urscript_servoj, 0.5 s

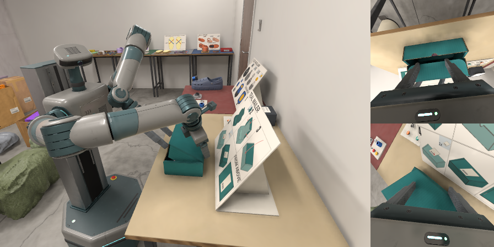R joints 111 29 -104 75 -47 69 1, 706 -73 907, 1 55 -84, 62 -66 -43, 110. L joints 142 -9 -117 108 -88 68 122, 570 -99 921, 69 14 -71, -20 98 0, 84. Torso joints 456. Base. Camera 893 -749 1367, -31 83 -46, 94 33 -4
servoj([1.9417, 0.5135, -1.8128, 1.3072, -0.8164, 1.2065, 0.0147]) # right
rq_move(36) # right
servoj([2.4722, -0.1505, -2.0436, 1.8809, -1.5329, 1.1903, 2.1282]) # left
rq_move(88) # left
set_torso([0.456])
set_base([0.000, 0.000, 0.0000])

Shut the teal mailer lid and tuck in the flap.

servoj([1.9864, 0.5045, -1.8593, 1.4056, -0.9308, 1.1617, 0.0292]) # right
rq_move(37) # right
servoj([2.4509, -0.1630, -2.0619, 1.8935, -1.5674, 1.1825, 2.1670]) # left
set_base([0.000, 0.000, -0.0003])
